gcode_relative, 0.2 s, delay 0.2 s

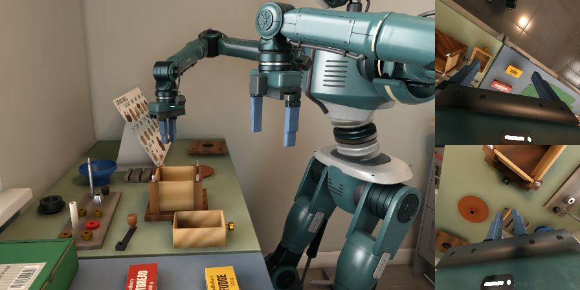R 469 -277 166, 0 1 -100, 90 44 0, 22. L 378 174 281, 0 0 -100, 0 100 0, 110. Base. Camera 735 728 444, -38 -88 -28, -92 40 0

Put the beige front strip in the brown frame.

T1 G91 G1 X-0.1 Y-32.0 Z-35.5 A0.1 B0.1 C-16.5 S21.7
